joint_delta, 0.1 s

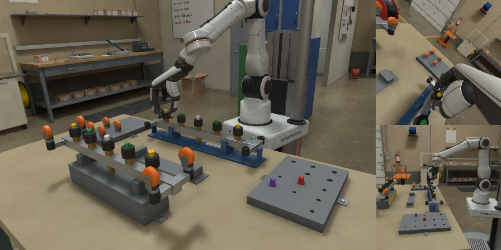R joints -10 0 114 -61 73 74, 558 -35 104, 0 0 -100, 42 -91 0, 21, tips 22 46 176, 34 89 178, 9 89 178, -15 61 80, -31 59 73. Torso joints 403. Base. Camera 1085 815 402, -56 -76 -33, -79 61 -5

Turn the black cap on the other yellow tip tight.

R484570420464665585485t502525491i497486495m499487495r500500500l501499501 B500500500
